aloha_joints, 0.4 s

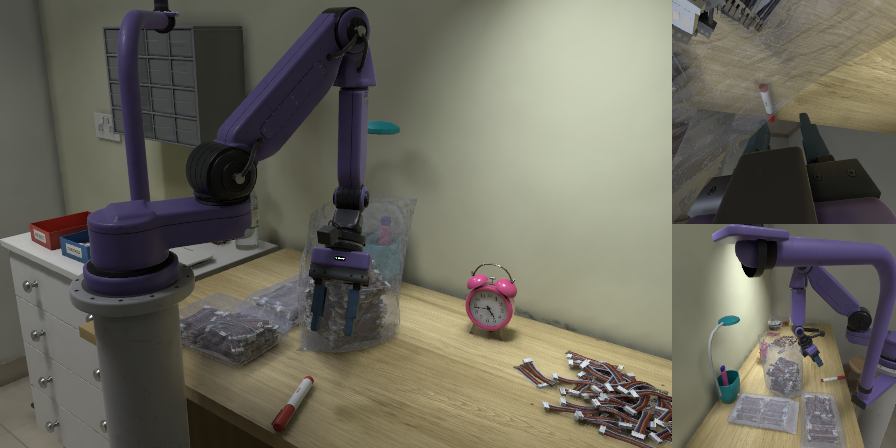R joints -21 -12 44 137 -36 30 -5, 285 79 106, -19 -48 -86, 96 -28 -6, 44. Camera 201 -826 564, 9 95 -30, 100 -10 0
[-0.372, -0.211, 0.771, 2.396, -0.630, 0.517, -0.084, 0.47]

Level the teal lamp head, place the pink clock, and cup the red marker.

[-0.331, -0.322, 0.838, 2.518, -0.746, 0.401, 0.262, 0.46]
